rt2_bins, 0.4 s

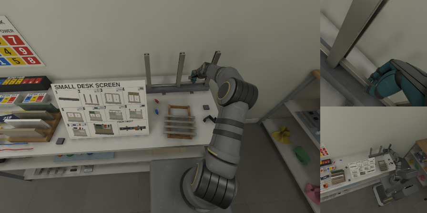R 662 -101 71, 3 4 -100, 100 -1 3, 8, tips 12 28 105, 17 48 106, 4 49 105. Base. Camera 14 154 694, 59 -4 -81, -6 -100 0

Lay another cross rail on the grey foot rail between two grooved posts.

0 128 128 119 128 128 128 255 128 128 128 128 128 128 128 128 128 128 128 128
